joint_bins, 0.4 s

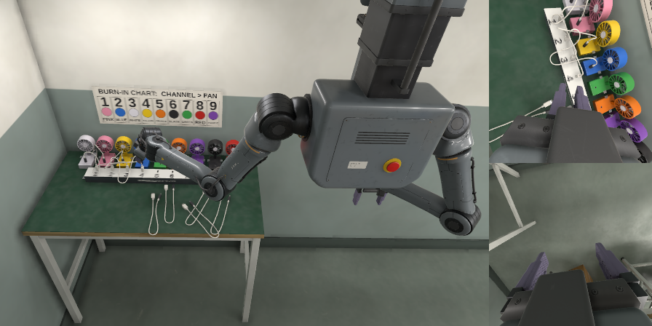R joints -25 26 -33 127 70 -97 -30, 219 -235 126, 0 0 -100, 0 -100 0, 94. L joints 6 22 51 78 -33 -63 46, 419 729 188, 41 36 -84, 85 -48 21, 20. Torso joints 598. Base. Camera -762 420 1133, 77 -9 -63, -7 -100 7

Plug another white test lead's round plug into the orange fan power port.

128 128 128 128 128 128 128 255 134 120 140 124 147 129 146 54 128 128 128 128
